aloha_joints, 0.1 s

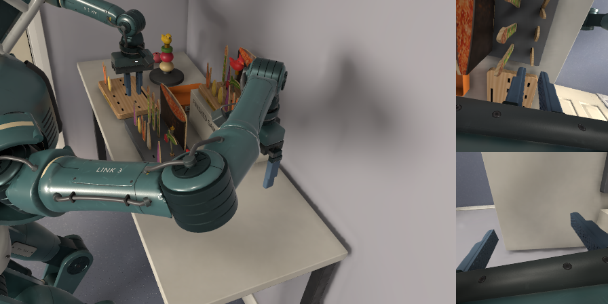R joints 121 54 -110 96 -72 93 -141, 468 -293 240, 0 0 -100, 0 100 0, 110. L joints 113 52 -114 109 -78 81 -43, 434 236 148, -1 1 -100, -99 11 1, 20. Torso joints 355. Base. Camera 15 -776 783, 49 61 -62, 82 -56 10
[1.971, 0.902, -1.991, 1.899, -1.363, 1.412, -0.750, 0.18, 2.107, 0.936, -1.927, 1.670, -1.255, 1.626, -2.456, 1.00, 0.355, 0.000, 0.000, 0.000]

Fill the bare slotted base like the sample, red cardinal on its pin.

[1.945, 0.889, -1.996, 1.905, -1.383, 1.383, -0.730, 0.18, 2.107, 0.937, -1.927, 1.670, -1.255, 1.625, -2.456, 1.00, 0.355, 0.000, 0.000, 0.000]
